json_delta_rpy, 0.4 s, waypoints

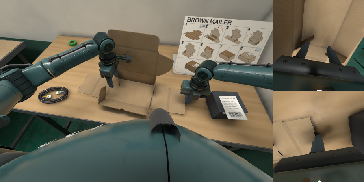R 464 -187 20, -1 1 -100, -8 -100 0, 0. L 489 191 80, 3 -1 -100, -100 7 -3, 60. Base. Head 9 54. Camera 99 11 554, 58 10 -81, 16 -99 0

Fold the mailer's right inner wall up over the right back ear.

{"right": {"position": {"x": 2.9, "y": 19.8, "z": 39.1}, "rotation": {"roll": 16.4, "pitch": -1.4, "yaw": -0.4}}, "left": {"position": {"x": -2.0, "y": 2.0, "z": -12.7}, "rotation": {"roll": 0.6, "pitch": 2.2, "yaw": 0.1}}}
